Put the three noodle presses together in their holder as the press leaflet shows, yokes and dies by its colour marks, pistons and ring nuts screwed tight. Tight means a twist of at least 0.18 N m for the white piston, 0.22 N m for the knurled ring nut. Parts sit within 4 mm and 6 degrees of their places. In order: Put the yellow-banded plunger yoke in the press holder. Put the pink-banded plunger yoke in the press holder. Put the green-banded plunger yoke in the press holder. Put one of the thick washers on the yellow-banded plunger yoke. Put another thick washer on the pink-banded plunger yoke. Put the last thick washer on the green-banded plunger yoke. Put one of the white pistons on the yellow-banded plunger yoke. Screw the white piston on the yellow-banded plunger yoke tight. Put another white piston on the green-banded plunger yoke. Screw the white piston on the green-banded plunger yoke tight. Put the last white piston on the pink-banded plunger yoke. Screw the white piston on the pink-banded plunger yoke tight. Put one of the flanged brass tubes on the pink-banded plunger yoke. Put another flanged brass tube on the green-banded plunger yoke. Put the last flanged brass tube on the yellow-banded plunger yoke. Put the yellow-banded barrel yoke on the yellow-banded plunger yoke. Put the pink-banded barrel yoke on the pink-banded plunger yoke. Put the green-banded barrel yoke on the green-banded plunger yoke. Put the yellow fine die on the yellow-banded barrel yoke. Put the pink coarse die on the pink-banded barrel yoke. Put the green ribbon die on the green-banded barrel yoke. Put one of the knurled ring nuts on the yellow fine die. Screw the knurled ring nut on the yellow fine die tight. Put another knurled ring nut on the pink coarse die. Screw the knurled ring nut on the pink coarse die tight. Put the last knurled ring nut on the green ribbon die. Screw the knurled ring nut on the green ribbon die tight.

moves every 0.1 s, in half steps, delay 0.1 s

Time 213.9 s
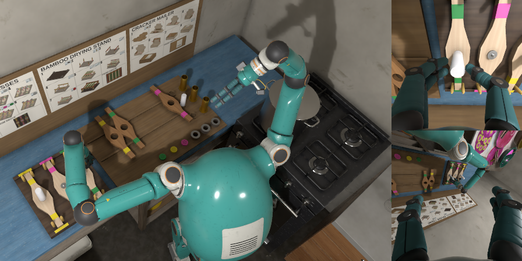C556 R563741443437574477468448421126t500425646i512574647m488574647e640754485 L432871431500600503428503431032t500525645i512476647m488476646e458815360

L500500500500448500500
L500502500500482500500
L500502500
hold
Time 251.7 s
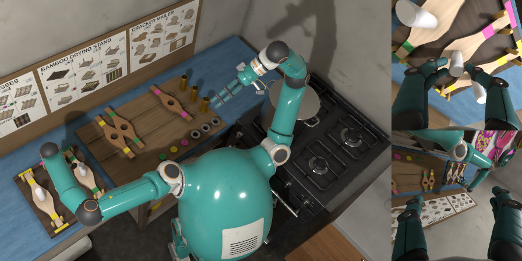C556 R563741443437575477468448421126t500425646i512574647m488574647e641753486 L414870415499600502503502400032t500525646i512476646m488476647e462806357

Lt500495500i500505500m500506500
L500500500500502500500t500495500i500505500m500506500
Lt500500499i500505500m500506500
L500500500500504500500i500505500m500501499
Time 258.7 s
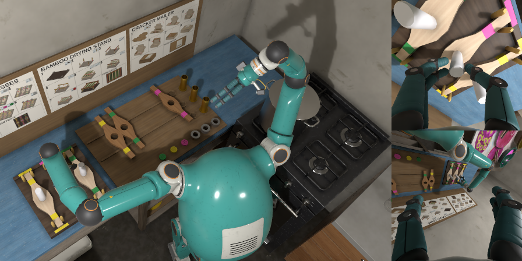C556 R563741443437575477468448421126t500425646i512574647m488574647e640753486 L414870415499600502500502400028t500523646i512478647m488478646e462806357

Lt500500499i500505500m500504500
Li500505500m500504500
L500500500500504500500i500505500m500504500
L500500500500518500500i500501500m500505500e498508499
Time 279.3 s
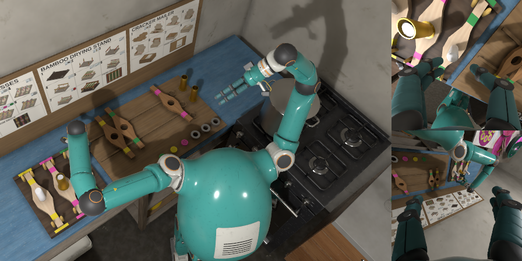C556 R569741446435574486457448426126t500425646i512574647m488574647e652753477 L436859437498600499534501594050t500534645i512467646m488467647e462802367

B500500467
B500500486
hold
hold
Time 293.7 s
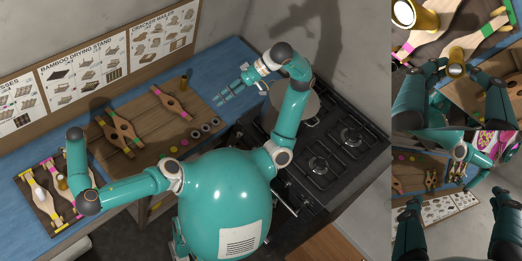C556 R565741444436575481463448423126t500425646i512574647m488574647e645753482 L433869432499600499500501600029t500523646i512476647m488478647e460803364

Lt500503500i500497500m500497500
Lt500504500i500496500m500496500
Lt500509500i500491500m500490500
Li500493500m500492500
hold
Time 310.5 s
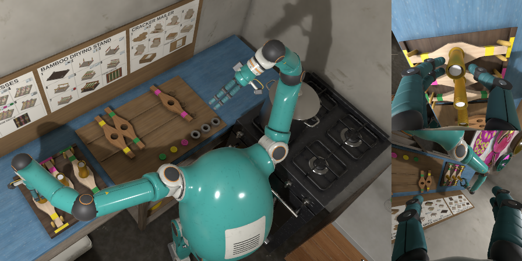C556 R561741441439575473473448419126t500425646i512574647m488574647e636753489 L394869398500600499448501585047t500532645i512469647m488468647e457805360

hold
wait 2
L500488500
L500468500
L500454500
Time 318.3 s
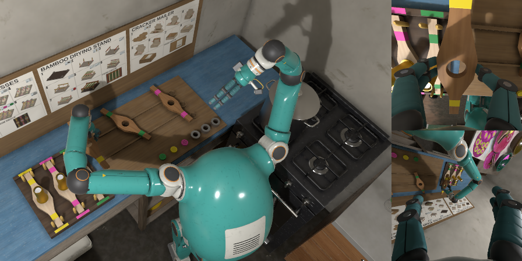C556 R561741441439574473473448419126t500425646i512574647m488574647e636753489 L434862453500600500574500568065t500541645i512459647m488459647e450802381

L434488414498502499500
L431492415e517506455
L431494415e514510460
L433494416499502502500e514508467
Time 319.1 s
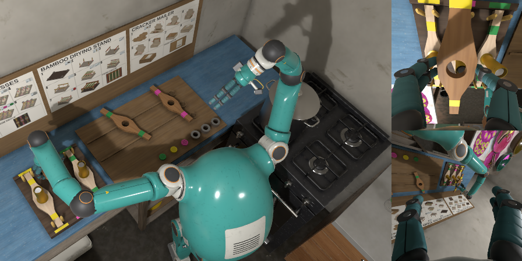C556 R561741441439574473473448419126t500425646i512574647m488574647e636753488 L404857415500600500575500566065t500541645i512459647m488459647e456804363

L453506441
L470516462
L485512483
hold
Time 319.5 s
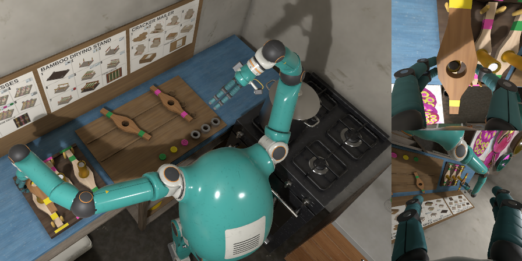C556 R561741441439575473473448419126t500425646i512574647m488574647e636753489 L393859402501600500576499565065t500541645i512459647m488459647e456804363

L499500502499500502500
hold
L501500498
L505504493
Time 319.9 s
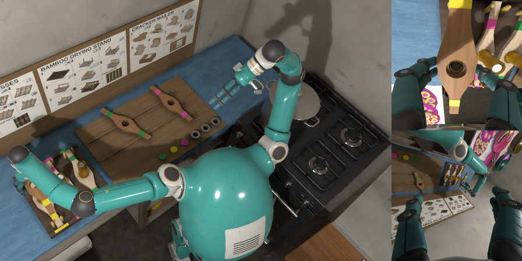C556 R561741441439574473473448419126t500425646i512574647m488574647e636753489 L393859401500600500576500565065t500541645i512459647m488459647e456804363

L510510491
L511512489
L511512489503498499500
L507516494
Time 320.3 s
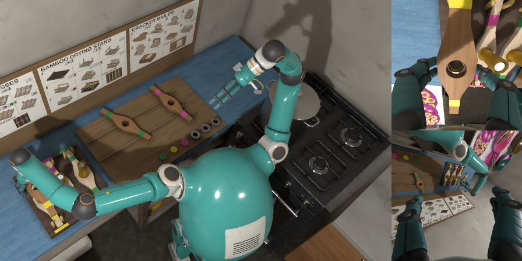C556 R561741441439575473473448419126t500425646i512574647m488574647e636753489 L394861399500600500576500565065t500541645i512459647m488459647e458804360

L501520498
L500522500
L500524500e498508499
L501528498e499510497
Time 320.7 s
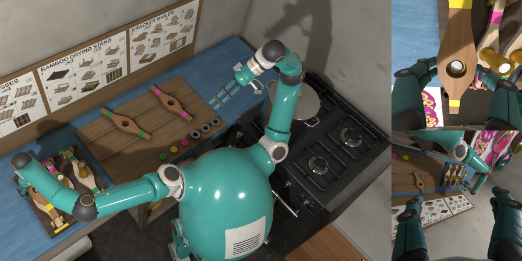C556 R561741441439575473473448419126t500425646i512574647m488574647e636753489 L395865399500600501575499566065t500541645i512459647m488459647e458804359

L500534500
L500548500
L500556500
L500548500
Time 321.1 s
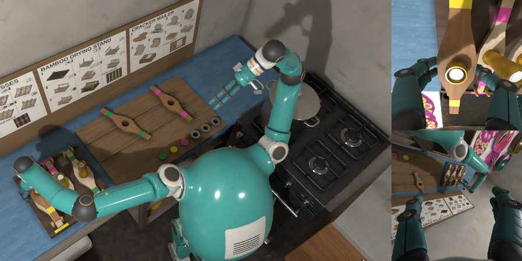C556 R561741441439575473473448419126t500425646i512574647m488574647e636753489 L395874398500600501575499566065t500541645i512459647m488459647e458805360

L500540500
L500536500
L500532500
L500518500
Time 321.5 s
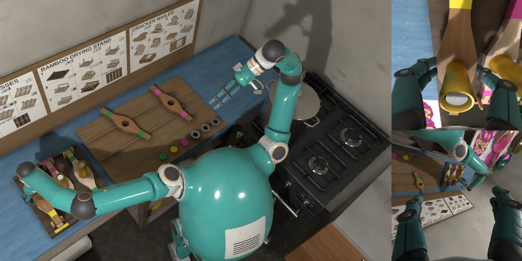C556 R561741441439575473473448419126t500425646i512574647m488574647e636753489 L395884398500600501575499566065t500541645i512459647m488459647e456806362

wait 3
L500500500t500485498i500512499m500511499
Lt500495500i500504500m500504500
Lt500501500i500499500m500499500
Lt500502500i500498500m500498500
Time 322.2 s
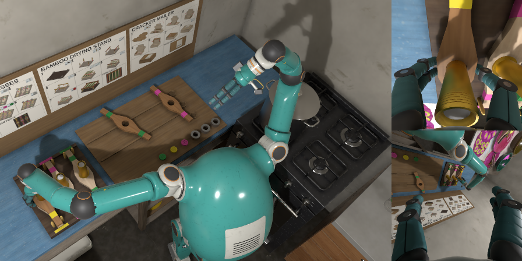C556 R561741441439574473473448419126t500425646i512574647m488574647e636753489 L395886399500600501575499566066t500542646i512459647m488459647e456806362

Lt500503500i500497500m500497500
Lt500504500i500496500m500496500
Lt500506500i500495500m500495500
hold
hold
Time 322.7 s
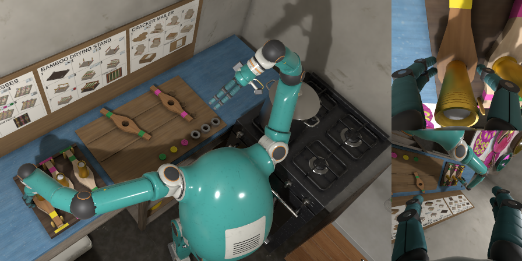C556 R561741441439575473473448419126t500425646i512574647m488574647e636753489 L395886399500600501575499566078t500548646i512453647m488453647e456806362

Lt500501500
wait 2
L500494500
L500474500
L500450500e508502486
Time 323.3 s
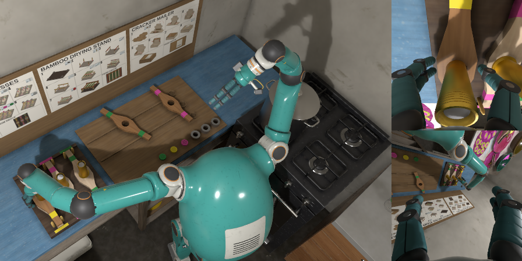C556 R561741441439575473473448419126t500425646i512574647m488574647e636753489 L395886399500600501575499566080t500549646i512452647m488452647e456806362

L500428500e508502486
L501416503e506498490
L507416509
L516424520
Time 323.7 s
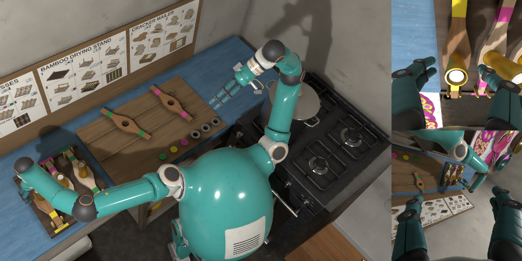C556 R561741441439575473473448419126t500425646i512574647m488574647e636753489 L395871399500600501575499566080t500549646i512452647m488452647e458806359

L538452544
L560482568
L570498581e497502503
L572502582e492504510
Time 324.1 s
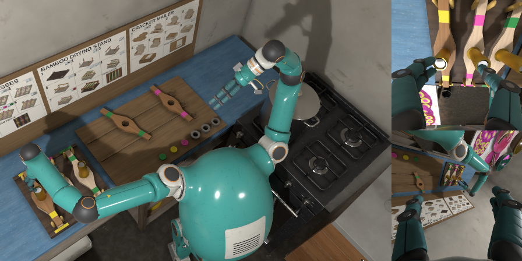C556 R561741441439575473473448419126t500425646i512574647m488574647e636753489 L403860408500600501575500566080t500549646i512452647m488452647e459804358

L572500582e490498518
L573500580e487496525
L572500582500502500500e484494532
L570500581e481494540
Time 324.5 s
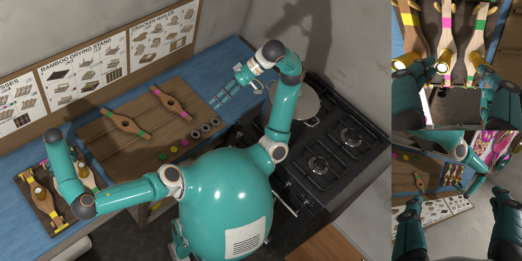C556 R561741441439575473472448419126t500425646i512574647m488574647e636753489 L419860426500600500575500566080t500549646i512452647m488452647e457804362

L571502579e479496545
L572500582501500498500e478496554
L572502582
L571504579
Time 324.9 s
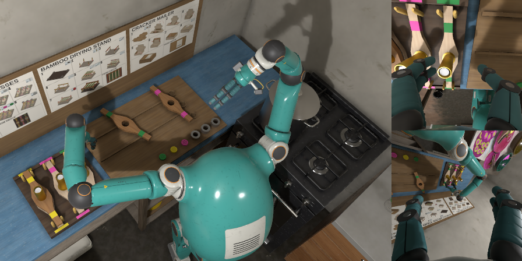C556 R561741441439575473473449419126t500425646i512574647m488574647e636753489 L435860444499600500576500565080t500549646i512452647m488452647e452803372

L571506579
L571510579
L570512581500502500500
L568514580
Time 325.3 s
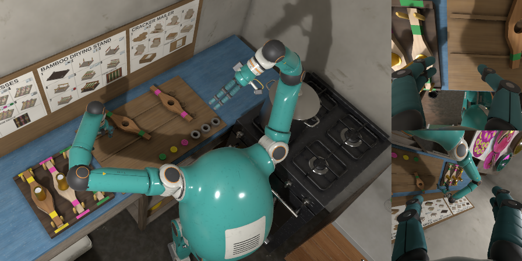C556 R561741441439575473473448419126t500425646i512574647m488574647e636753489 L451861462500600500576500566080t500549646i512452647m488452647e449801388

L569514579
L571514579e505498593
L570512581e513492594
L569512579
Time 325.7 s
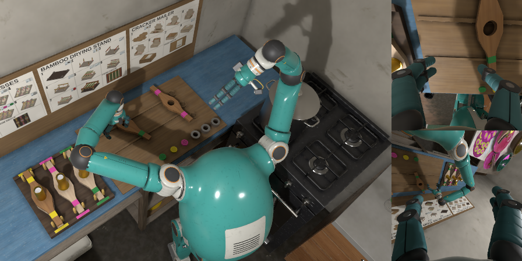C556 R561741441439575473472449419126t500425646i512574647m488574647e636753489 L467864480500600500576500565080t500549646i512452647m488452647e448801408

L569514579
L569514579
L569514579
L570514581
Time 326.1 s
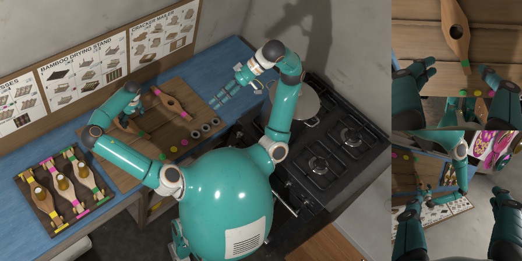C556 R561741441439575473472448419126t500425646i512574647m488574647e636753489 L482867498500600500576500565080t500549646i512452647m488452647e454801430

L570514581500502500500e552506589
L571514579
L571512579
L571514579
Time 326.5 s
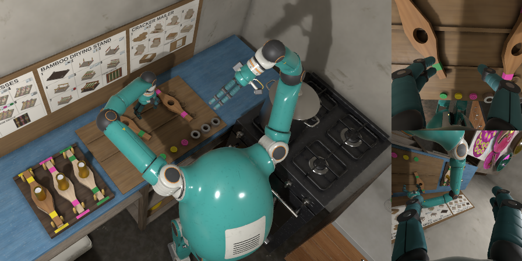C556 R561741441439575473473449419126t500425646i512574647m488574647e636753489 L498870516500600499577501564080t500549646i512452647m488452647e465803450

L570512581
L568512580
L569514579
L565516573
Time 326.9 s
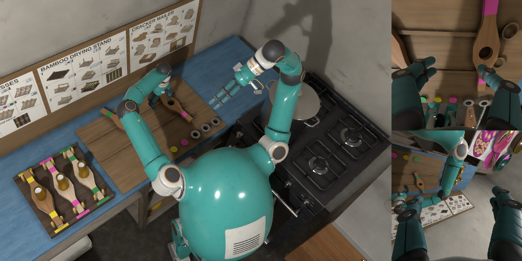C556 R561741441439575473472449419126t500425646i512574647m488574647e636753489 L514873533500600499577500564080t500549646i512452647m488452647e483808467

L547520554502502501500
L527524533
L511518515
L502506505
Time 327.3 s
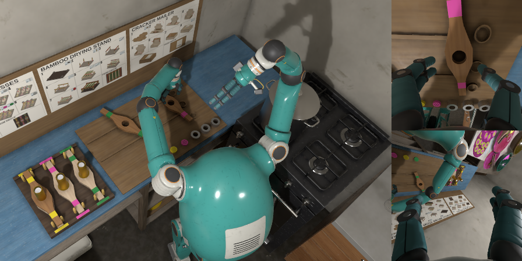C556 R561741441439575473473448419126t500425646i512574647m488574647e636753489 L525878545500600499577501564080t500549646i512452647m488452647e500814476

hold
hold
L502512501502492501500
L503528499502484501500
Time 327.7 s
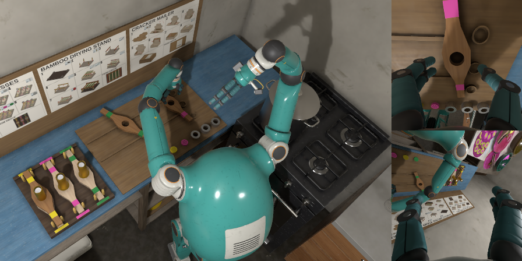C556 R561741441439575473473448419126t500425646i512574647m488574647e636753489 L525879546500600500577500564080t500549646i512452647m488452647e501815476

L503540499500482500500
L503544499500482500500
L503544499500488500500
L502536501
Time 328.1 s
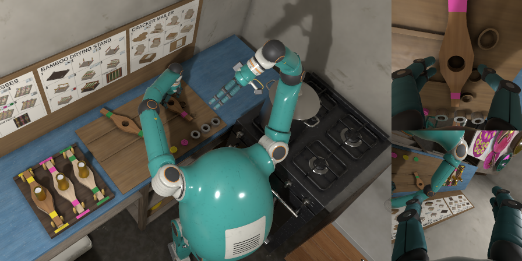C556 R561741441439575473473448419126t500425646i512574647m488574647e636753489 L526888546500600500567500574080t500549646i512452647m488452647e501819476

L500522500
hold
hold
hold
Lt500495500i500505500m500505500
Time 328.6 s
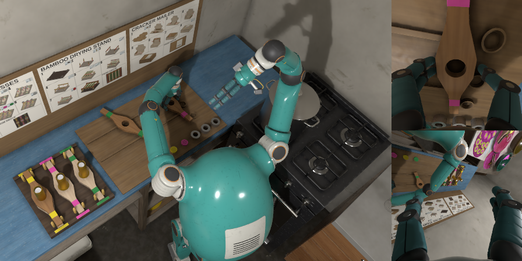C556 R561741441439574473473448419126t500425646i512574647m488574647e636753489 L526891546500600500567500574080t500549646i512452647m488452647e501821477

hold
Li500505500m500505500
Lt500497500i500505500m500505500
Li500505500m500505500
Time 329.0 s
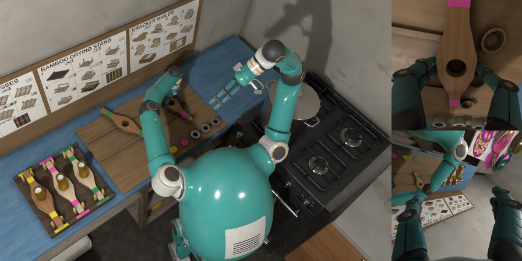C556 R561741441439575473473448419126t500425646i512574647m488574647e636753489 L526891546500600500567500574071t500545646i512457647m488457647e501821477

Lt500496500i500505500m500505500
Lt500497500i500502500m500502500
Lt500490499i500507499m500507499
Lt500484498i500512499m500512499
Lt500482497i500514498m500514498
L498486499t500481497i500516498m500516498
L495462496t500481497
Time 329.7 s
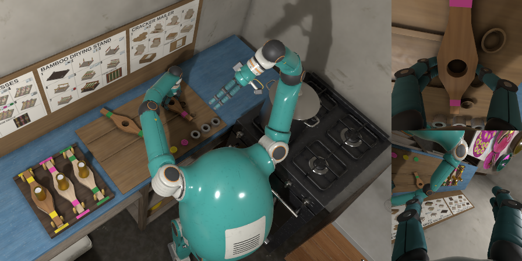C556 R561741441439575473473448419126t500425646i512574647m488574647e636753489 L526891546500600500567500574065t500542645i512460647m488460647e501821477

L480450476
L455456447500502500500e420452463
L435466427e401454446
L431476421498502499500e405464437
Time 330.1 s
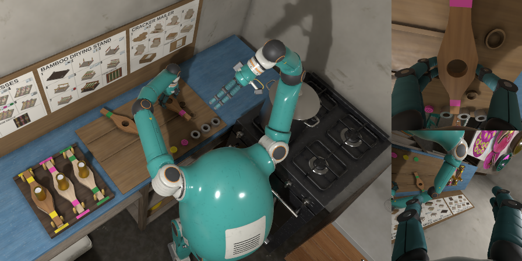C556 R561741441439574473473448419126t500425646i512574647m488574647e636753489 L521882540499600501568500574065t500542645i512460647m488460647e491814472

L430478419
L429480416498502499500
L430480419498502499500
L428482418498502499500
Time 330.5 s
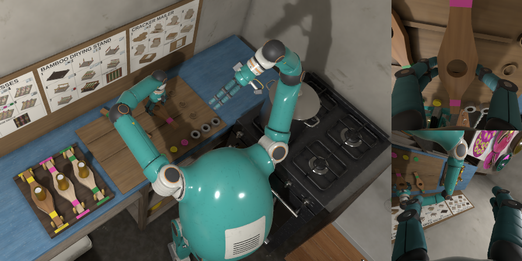C556 R561741441439574473473448419126t500425646i512574647m488574647e636753489 L505877523500600501569500573065t500542645i512460647m488460647e471807457

L428482418498504499500
L430480419
L430480419498502499500e456480408
L430480419498502499500
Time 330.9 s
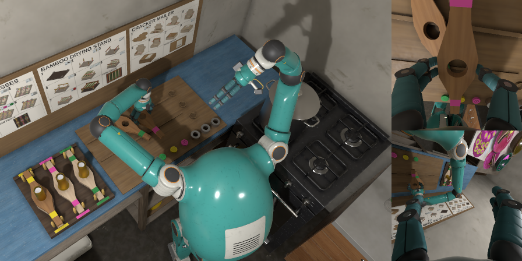C556 R561741441439574473473448419126t500425646i512574647m488574647e636753489 L489873505500600501570500571065t500542645i512460647m488460647e457804438

L429480421498502499500
L430482419
L431480421498502499500
L430478419
